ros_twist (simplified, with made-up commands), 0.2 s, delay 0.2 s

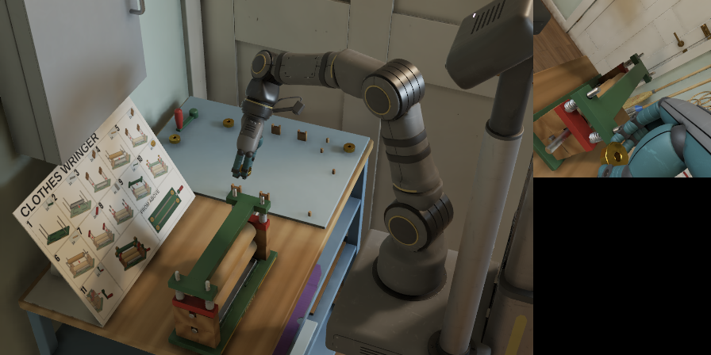R 431 -35 204, 15 2 -99, -2 100 2, 22, tips 13 21 104, 17 55 105, 3 56 105. Base. Camera -86 1102 1249, 29 -70 -65, -93 -38 -1

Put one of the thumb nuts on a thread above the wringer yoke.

twist: {linear: {x: 0.021, y: 0.244, z: 0.014}, angular: {x: -0.18, y: -0.08, z: 0.97}}
gripper: {position: 0.008}
thumb: {thumb_x: 0.000, thumb_y: 0.000, thumb_z: 0.000}
index: {index_x: 0.000, index_y: 0.000, index_z: 0.000}
middle: {middle_x: 0.000, middle_y: 0.000, middle_z: 0.000}
cmd_vel: {linear: {x: 0.000, y: 0.000}, angular: {z: 0.00}}
